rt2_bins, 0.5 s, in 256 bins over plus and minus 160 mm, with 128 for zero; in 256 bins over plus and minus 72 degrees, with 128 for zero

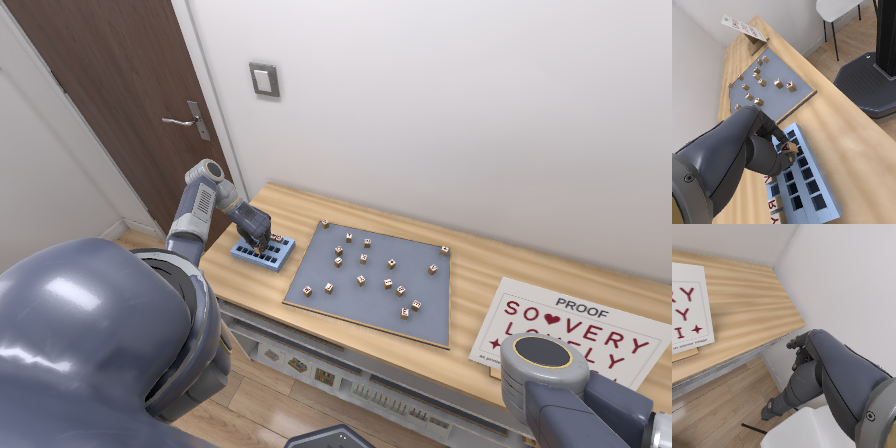R 334 -444 257, 0 0 -100, 68 -73 0, 72, tips 15 -12 123, 15 106 124, 6 44 75, -10 40 66, -22 39 60. L 397 491 76, 0 0 -100, -18 98 0, 5, tips 15 -32 124, 16 -58 126, 7 -45 65, -10 -43 57, -21 -41 52. Base. Head 32 47. Camera 101 44 700, 58 36 -73, 53 -85 0

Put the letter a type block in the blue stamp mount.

0 128 128 128 128 128 128 65 128 128 128 128 128 128 128 128 128 128 128 128 128 128 128 128 127 127 128 128 128 255 128 128 128 128 128 128 128 128 128 128 128 128 128 128 128 128 128 128 128 128
